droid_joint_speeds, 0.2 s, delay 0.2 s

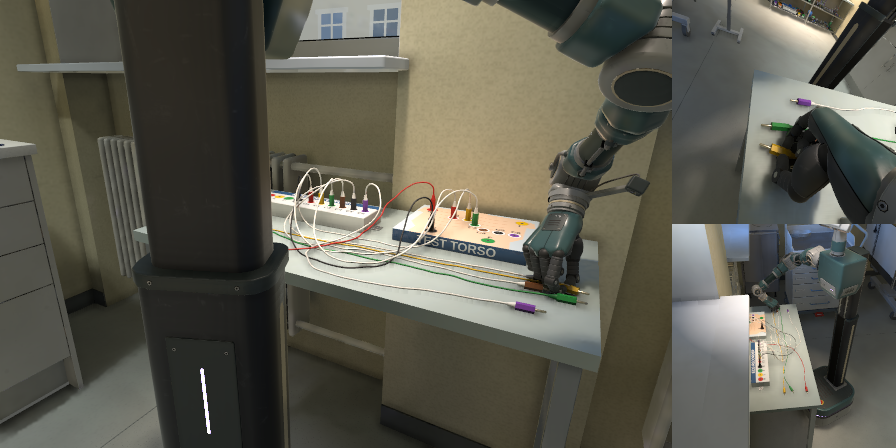R joints -13 66 -17 76 -96 93 40, 186 -493 -4, -18 -16 -97, -69 72 1, 1, tips 18 35 106, 19 57 107, 7 44 63, -10 41 57, -22 41 52. Torso joints 773. Base. Camera -494 -178 338, 94 10 -32, 11 -99 1

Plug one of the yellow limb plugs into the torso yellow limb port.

[-0.21, 0.18, 0.21, 0.20, 0.26, -0.08, 0.01, 1.00, 0.000, 0.000, 0.000, 0.000, 0.000, 0.000, 0.000, 0.000, 0.000, -0.005, 0.009, -0.002, 0.000, 0.000, 0.000, 0.000, 0.000, 0.000, 0.00]
